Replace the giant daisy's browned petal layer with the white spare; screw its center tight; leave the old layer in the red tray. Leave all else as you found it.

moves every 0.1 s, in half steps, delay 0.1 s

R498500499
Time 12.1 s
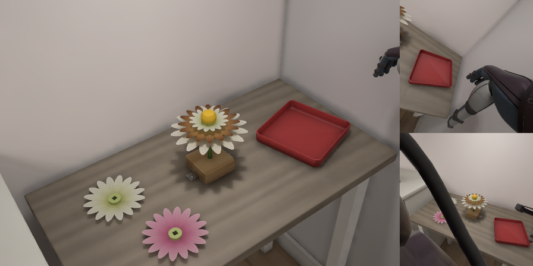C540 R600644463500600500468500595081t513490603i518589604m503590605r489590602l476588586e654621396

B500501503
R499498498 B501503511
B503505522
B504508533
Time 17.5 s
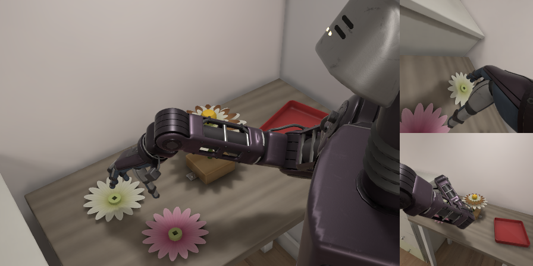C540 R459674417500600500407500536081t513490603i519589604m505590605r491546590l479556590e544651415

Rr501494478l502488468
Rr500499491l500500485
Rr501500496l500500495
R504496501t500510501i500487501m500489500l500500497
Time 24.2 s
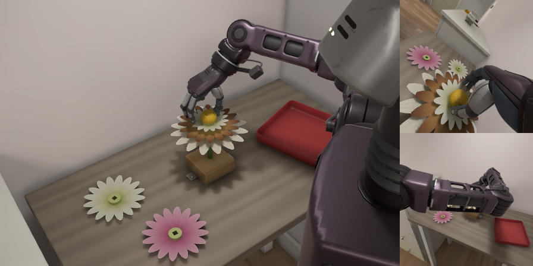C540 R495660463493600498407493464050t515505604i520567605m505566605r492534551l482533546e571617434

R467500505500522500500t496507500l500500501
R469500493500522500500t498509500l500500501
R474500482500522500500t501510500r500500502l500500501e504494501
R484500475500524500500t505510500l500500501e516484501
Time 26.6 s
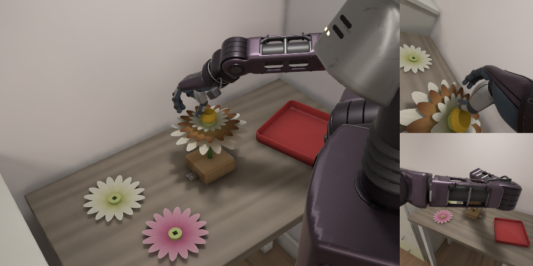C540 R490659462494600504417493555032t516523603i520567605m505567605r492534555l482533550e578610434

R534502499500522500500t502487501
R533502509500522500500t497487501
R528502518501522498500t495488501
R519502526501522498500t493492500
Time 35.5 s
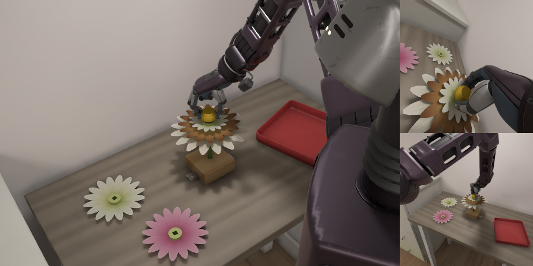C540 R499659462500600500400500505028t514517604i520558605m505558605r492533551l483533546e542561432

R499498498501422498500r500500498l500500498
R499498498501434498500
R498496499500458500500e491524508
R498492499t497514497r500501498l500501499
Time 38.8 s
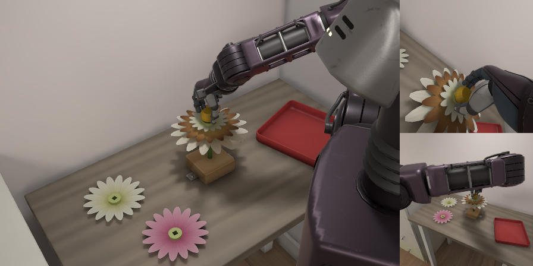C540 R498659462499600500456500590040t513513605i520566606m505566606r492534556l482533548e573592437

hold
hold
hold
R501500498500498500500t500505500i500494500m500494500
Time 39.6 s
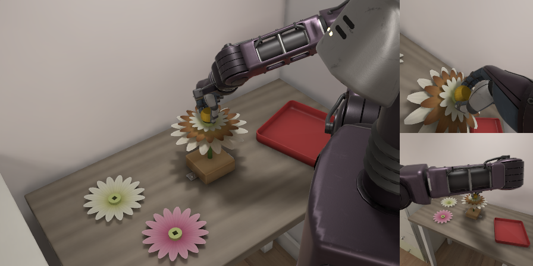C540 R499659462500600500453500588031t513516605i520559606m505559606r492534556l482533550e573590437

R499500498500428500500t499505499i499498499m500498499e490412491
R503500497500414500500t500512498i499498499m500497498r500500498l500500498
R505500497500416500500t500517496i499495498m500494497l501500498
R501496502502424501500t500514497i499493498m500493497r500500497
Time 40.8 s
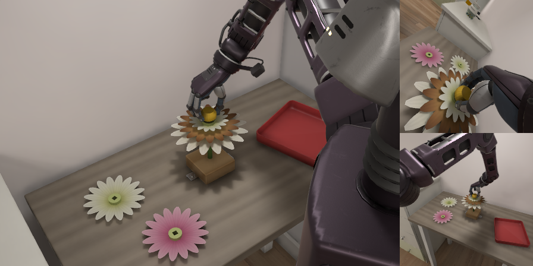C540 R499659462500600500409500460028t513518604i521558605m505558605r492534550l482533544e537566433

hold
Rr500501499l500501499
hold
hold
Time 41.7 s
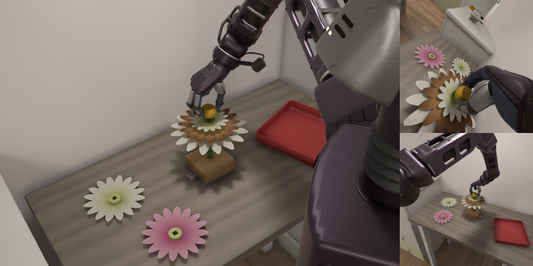C540 R499656462500600500409500458028t512518604i520558605m505559605r492535547l482535543e537564432

R514484467
R523486448
R532490432e528460481
R539496414500498500500
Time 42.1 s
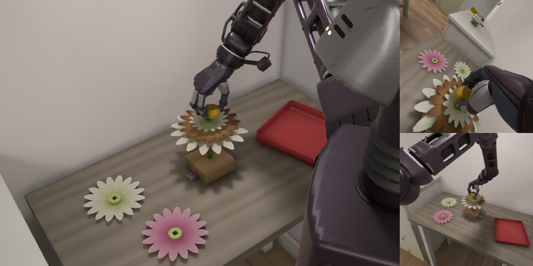C540 R503653453500600500409500458028t512518604i520558605m505559605r492535547l482535543e542556429

R545506403
R546520399
R544538404t502514497r499501499
R539562415
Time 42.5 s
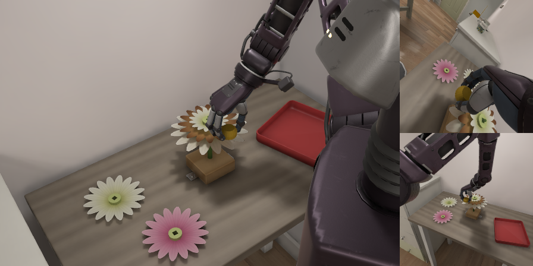C540 R512656434500600501410500457028t512518604i520558605m505559605r492535547l482535543e555553428

R531580434
R518596457500498500500
R509606477
R503608490
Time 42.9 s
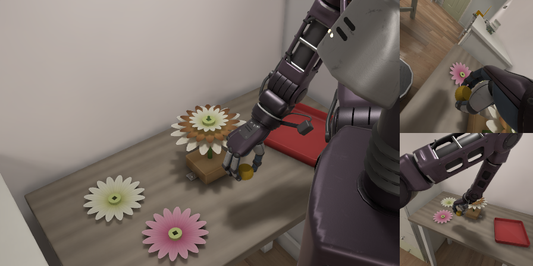C540 R518674422499600500410500456028t513518604i520558605m505559605r491536547l482535543e567574436

R499602496501498498500
R499584498
R498564499500500500500
R500542500
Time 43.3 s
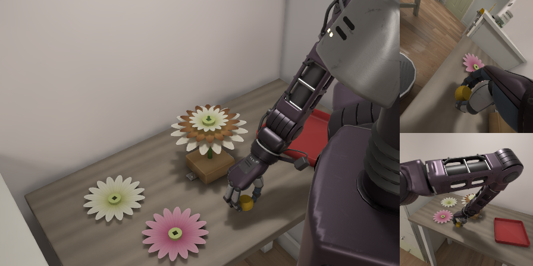C540 R518694421500600500410500456028t513518604i520558605m505559605r491536547l482535543e568593438

R501528498
R501516498e487508502
R501508498e478498504
Re482494503
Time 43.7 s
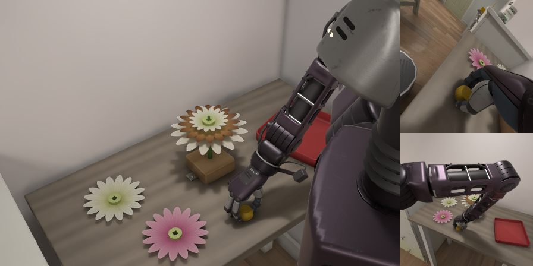C540 R518700421500600500410500456028t513518604i520558605m505559605r491536547l482535543e566596439

hold
hold
hold
Rt501507499i499497500m500497500
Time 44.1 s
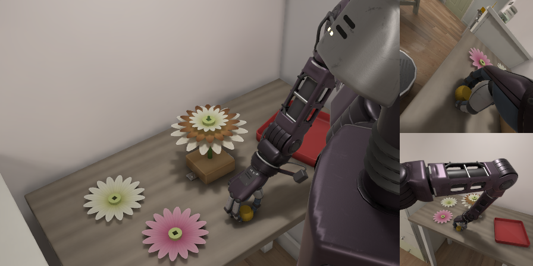C540 R518700421500600500410500456028t513518604i520558605m505559605r491536547l482535543e565596439

Rt500499500i500499500m500499500
Rt500498500i500502500m500502500
Rt500496500i500504500m500504500
Rt500493500i500509500m500510500r500500501l500500501
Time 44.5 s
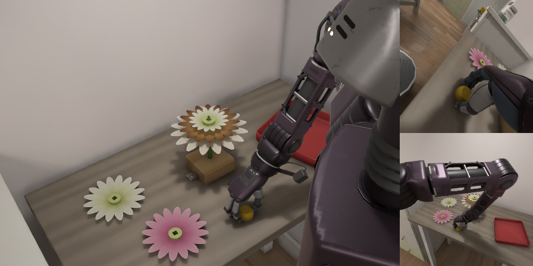C540 R518700421500600500410500456033t513515604i520560605m505560605r491536547l482535543e565596439

Rt500493500m500510500r501497503l501498502
Ri500506500m501509500r500499504l500498504
Rt499500500r500498504l500499503
R499496498t500501500r500500505
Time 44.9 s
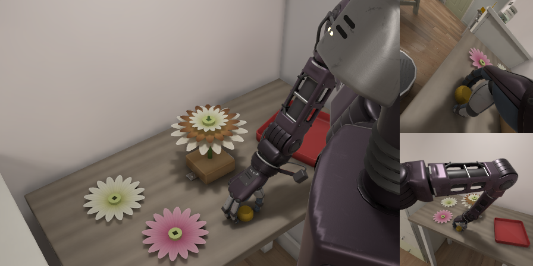C540 R518700421500600500410500456048t513509604i520568605m505571605r491534551l482533546e565596439

R499488498t500502500l501500501
R499474498t500501500m500498500l501500501
R498458499m500497500r500500502l500500501
R498460499m500497500l500500501
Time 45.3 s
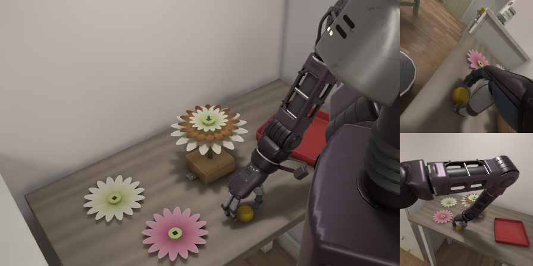C540 R518695421500600500410500456046t513510604i520568605m506570605r492534555l482533547e566591439

R499478498l500500501
Rl500500501
R501500498l500500501
Rl500500501
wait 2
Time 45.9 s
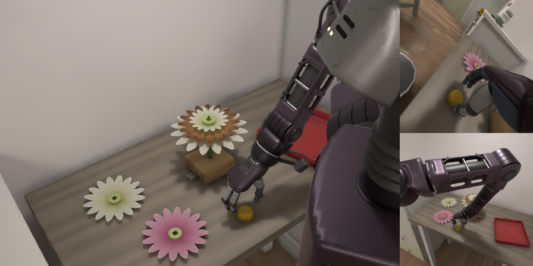C540 R518692421500600500410500456046t513510604i520568605m506569605r492534556l482533549e565588439

Rt500498501i499503501m499496499l501500501
Rt500492501i497510501m499485491
Rt500485500i495516500m499474476
Rt500483498i494516498m500475465
Rt500487498m501485472
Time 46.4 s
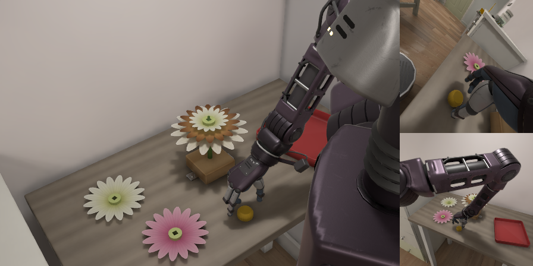C540 R518692421500600500410500456055t512496605i515585605m504542581r492534556l482533550e565588439

hold
Rm500498494
Rm500500495
hold
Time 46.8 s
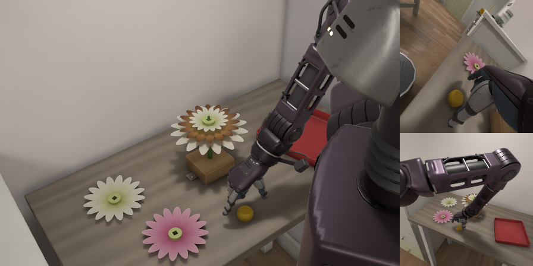C540 R518692421500600500410500456061t513489603i513589604m505536564r492534556l482533550e565588439

hold
hold
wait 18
R501486498t500504501i499496501
R501472498t500510499i499488497
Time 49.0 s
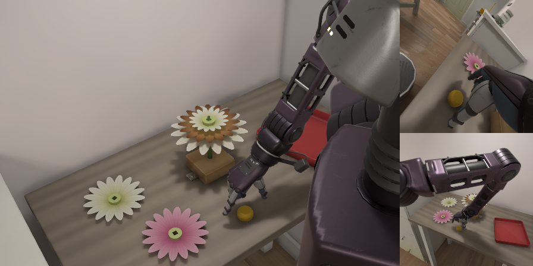C540 R518691421500600500410500456060t513490603i513588604m505537562r492534556l482533550e565588439

R499450498t500514494i499484490
R499432498500498500500t500514488i500487487
R498414499t500511488i501490490
R497406503500498500500t501511492i501492496
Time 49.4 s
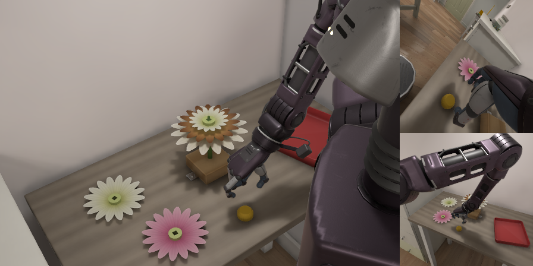C540 R518678422500600500411500455032t513508594i513568592m505537562r492534556l482533550e562573436

R489406518500496500500t500506500i501495499r500500499l500500499
R479412536t500501499l500499500e417404455
R469424556499496498500t500503499i501496499l500499500e416428459
R463438571498496499500t501513496i502488496m500500498r500500498l500500499e445462474
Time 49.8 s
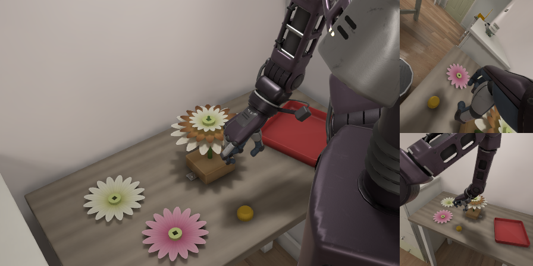C540 R514659429500600500412500453023t513514591i514563591m505537562r492534555l482532550e548553428

R460450582500496500500t500502499i500497499m501500500r500500501l500501500e471490492
R459464586500496500500t500498500i499504501m500500501r500500501e484510506
R458478588500496500500l500500501e481530515
R456492587
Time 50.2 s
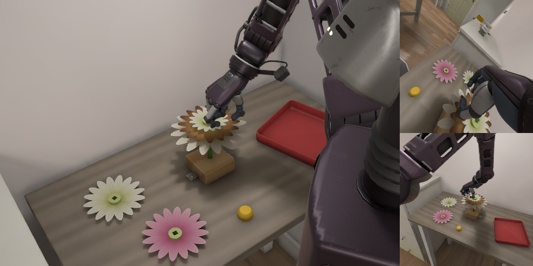C540 R506651447500600500413500450020t513517590i514561591m505537562r492534556l482533550e543554428

R461508578502498501500
R468526561502498501500i500501501
R481542538502498501500
R493554517
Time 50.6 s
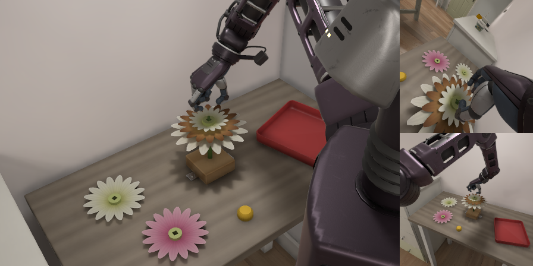C540 R499656461501600500414500449021t513516590i514563592m505537563r492534556l482533550e536565432

R499548504
R501538498
R501524496
R501514498
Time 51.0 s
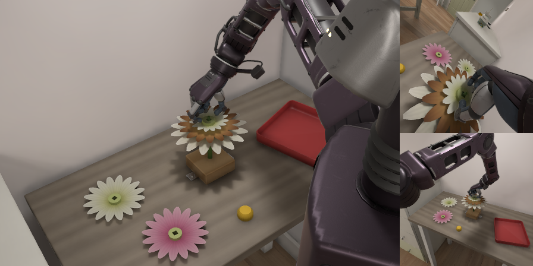C540 R499665461500600500414500449021t513516590i514563592m505537563r492534556l482533550e536572435

R501506498
hold
hold
Rt500503500i500496500
R499502498t501505500i501495500
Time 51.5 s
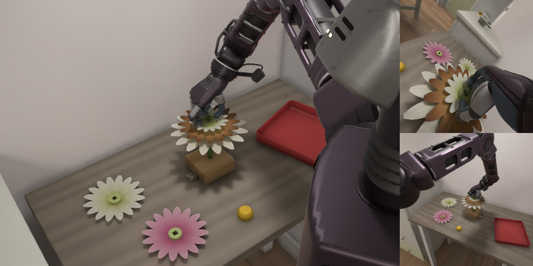C540 R499665461500600500414500449020t513516590i514562592m505537563r492534556l482533550e536573435

R499504498i501495500
Ri501495500
Rt500498500i500499500
Rt500501500i500498499m500500498r500500498l500500499
Rm500500497l501500498
Rt500503499i500498499r500500497
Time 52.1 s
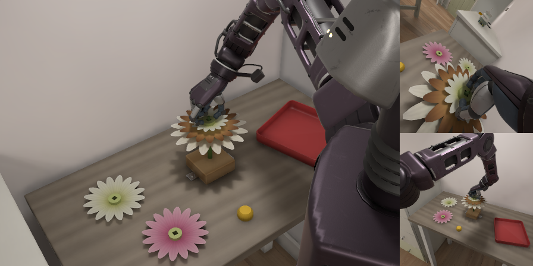C540 R498666461500600500414500449016t514518590i514557591m505537561r492534555l482533549e536573435

R501500496m500500497l501500498
hold
Ri500497500m500500498r500501498
hold
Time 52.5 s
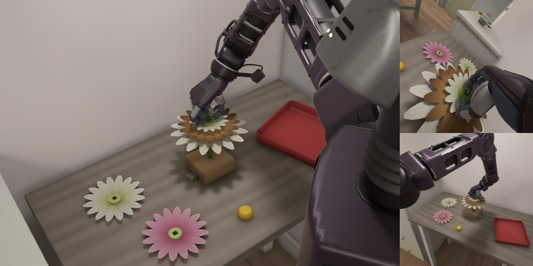C540 R499666461500600500414500449015t514519590i514558592m505537557r492534551l483533547e536573435

Rl500501499
hold
R501500498
hold
R501496498
R501492498
R501486498
R501480498
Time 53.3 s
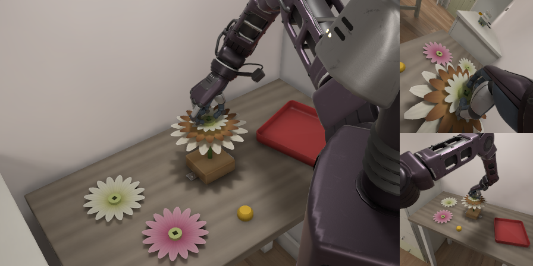C540 R499665462500600500414500449015t514520590i514558592m505537557r492535551l482534546e536572435

R501470498
R501462496
R513456491
R530454484500504500500
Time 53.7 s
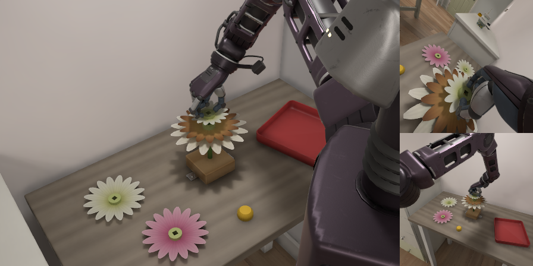C540 R499658461500600500414500449015t514520590i514558592m505537557r492535551l482534546e538566433

R556456470500506500500
R582464461500510500500e556442479
R597480453498512499500
R602498450498512499500
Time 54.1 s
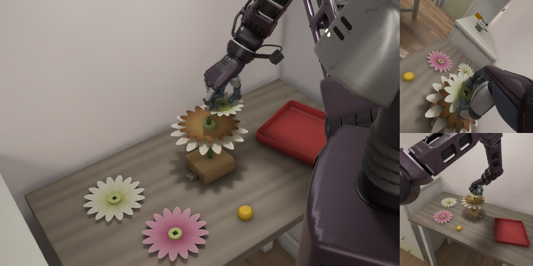C540 R512650455500600501411500454015t514520590i514558592m505537557r492535551l482534546e549554429

R597526453500514500500
R587552457501516498500
R568578466499516498500
R549596475499514498500t500501500i501496498
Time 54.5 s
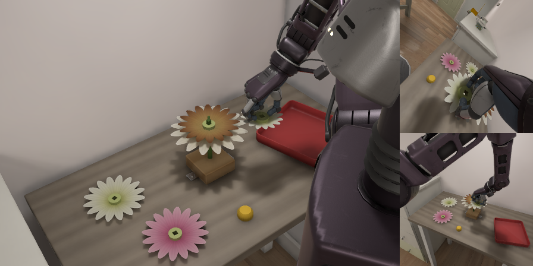C540 R532657446499600501407500464015t514520590i514558592m505537557r492535551l482534546e564557429

R529608486501514498500
R513612491501514498500
R504612495500514500500
R501606498500512500500
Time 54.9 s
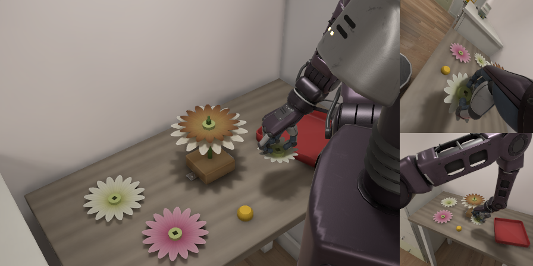C540 R537680444500600500404500473015t514519591i515557591m505537557r492535551l482534546e573577435

R498590499502510501500
R499570498502508499500
R499546498
R499530498500502500500
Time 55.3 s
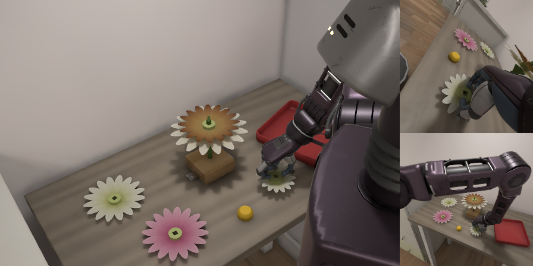C540 R538698443500600500402500480015t514519591i515557591m505537557r492535551l482534546e576593436

R498516499
R500510500
R501506498
hold
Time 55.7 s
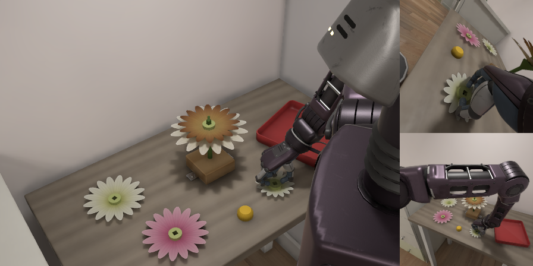C540 R537701444500600500402500480015t514520591i515557591m505537557r492535551l482534546e577595436

hold
R501502498i500498500
R501500498i500499500
R501494498t500499500i500501500
R501486498t500497500i500503500
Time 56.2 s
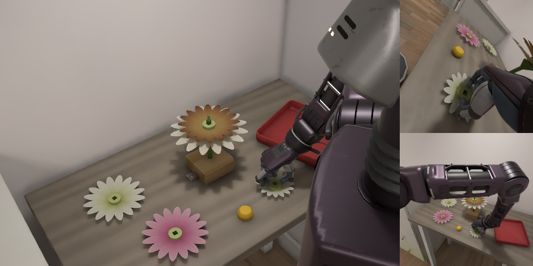C540 R537701444500600500402500480015t514520591i514558591m505537557r492535551l482534546e577595436

R499468498t500495500i500504500
R499450498t499497500i499504500m500500502r500500502l500500501
R499426498500498500500i499503501m500500504l500499502
R499408498500496500500l500499502
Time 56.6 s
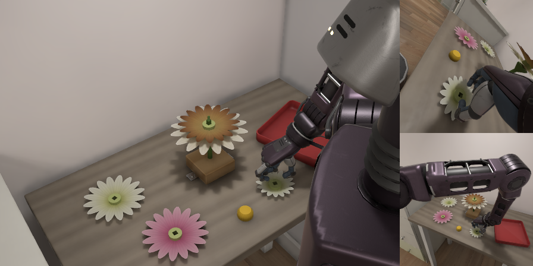C540 R537693444500600500402500480021t514516591i514562591m505537558r492535552l482534547e575585436

R497394497500494500500m500500503r500500502l500499502e469398485
R494392498500490500500e460398478
R484392504500488500500l500500501
R469396512500486500500r500500501l500500501
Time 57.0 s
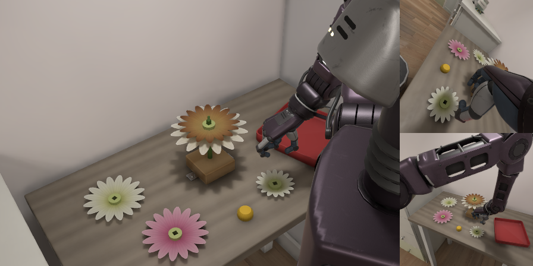C540 R537671444500600501403500475022t513516591i514563592m505537562r492535554l482532549e568563431

R450410521498486499500
R433422531498486499500r500499501
R417442536500486500500
R407460540500484500500
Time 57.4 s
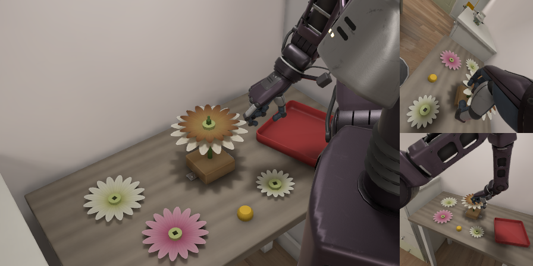C540 R525653449500600500406500465022t513516591i514563592m505537562r492534555l482532550e555552427

R404482543500484500500e428522512
R404500543500486500500e426540518
R415522536499488502500e439556524
R434542527501490502500e453564526
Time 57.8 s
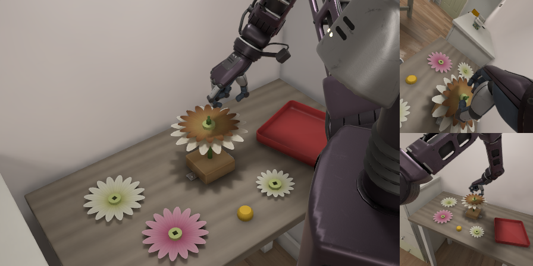C540 R506650458501600500411501455022t513516591i514563592m505537562r492534555l482532550e540559430

R464560517501490502500
R488568507501492502500
R502560501
R502546499502498501500
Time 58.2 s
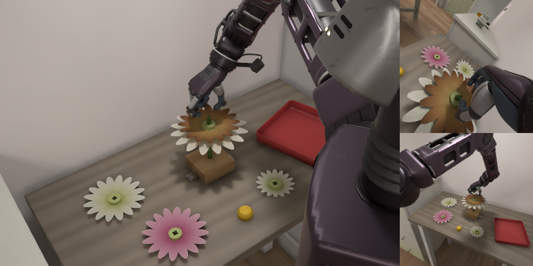C540 R498663461500600499414500449022t513516591i514563592m505537562r492534555l482532550e536572435

R502528499
R501516498
hold
R501502496
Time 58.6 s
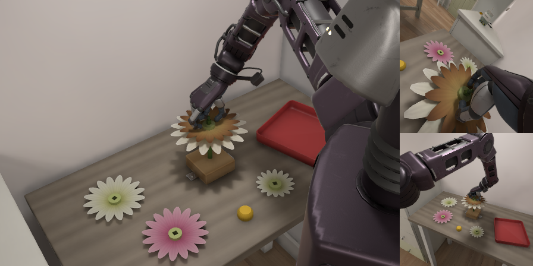C540 R498669461500600500414500448021t513516591i514563591m505537562r492534555l482532550e535576436

hold
hold
Rt501505500i500495500
R502502499
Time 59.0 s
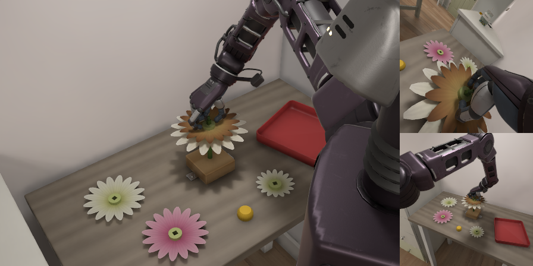C540 R499669461500600500414500448020t513516591i514562591m505537562r492534555l482532550e535576436

Ri501495500
R502502499t500498500i500496501
Rt500500499i500499500
Rt500503499i500497499m500500497r500500498l501501498
Ri500498499
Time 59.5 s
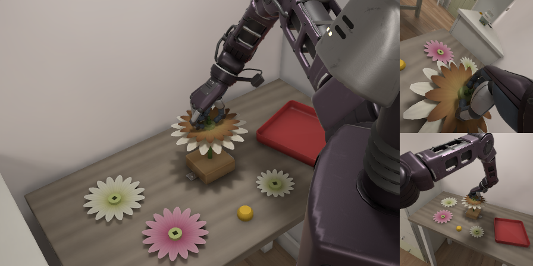C540 R499669462500600500414500448016t514518590i514557591m505537561r492534555l482533550e535576436

Rt501504499i501497499r500500497l501500498
Ri501496499m500500497l500500498
Rr500500498l500500498
Rm500500497r500500498l500500498
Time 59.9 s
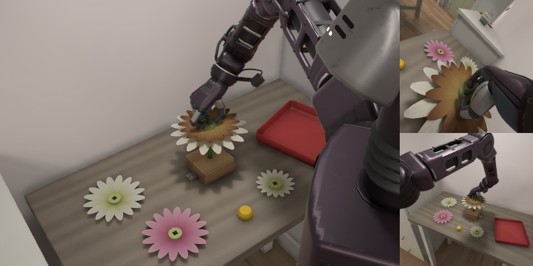C540 R499669462500600500414500448015t514520590i515558591m505537558r492534552l482533546e536576436

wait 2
Rt500503499m500500498r499501499l500501499
R501500496
R501496496
R501492496
R501486496r500501499
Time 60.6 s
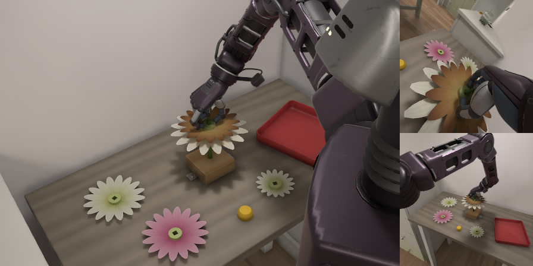C540 R499668462501600500414500448015t514520591i515558591m505537555r491534550l482534545e536575436

R501478496
R501470498
R501464498500504500500t500502499i500496499
R501456498500518500500t500501499i500497499m500500501
